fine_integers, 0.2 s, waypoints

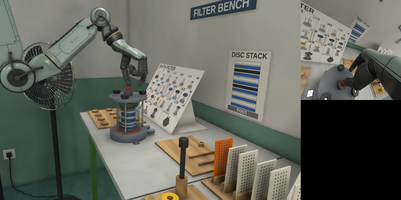R 482 212 217, 0 -1 -100, 100 -1 0, 14, tips 19 33 149, 20 79 150, 8 53 88, -14 49 80. Base. Camera 657 -651 353, -13 97 -23, 99 13 1
48175,21222,21723,22254,22104,-60,1378,1919,3313,14886,2037,7897,15005,771,5304,8799,-1356,4852,7971,0,0,0

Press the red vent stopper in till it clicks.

48174,21223,20617,22257,22098,-63,1377,1931,3328,14890,2084,7864,15002,772,5204,8999,-1354,4853,7982,2,-1,0
